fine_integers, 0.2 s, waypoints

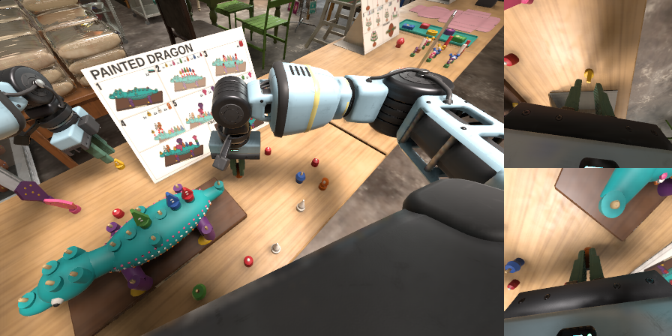R 501 -118 49, 0 0 -100, 41 91 -1, 7. L 684 197 61, -2 -21 -98, 100 -8 0, 24. Base. Camera 199 -29 472, 56 -24 -80, -39 -92 0
50060,-11767,4945,-6588,-30693,81,710,68430,19747,6138,21930,20281,-2379,2408,0,0,0

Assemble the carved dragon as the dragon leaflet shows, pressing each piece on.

49015,-9368,9645,-8185,-30304,79,9,68418,19753,6147,21930,20278,-2377,2408,-26,17,1
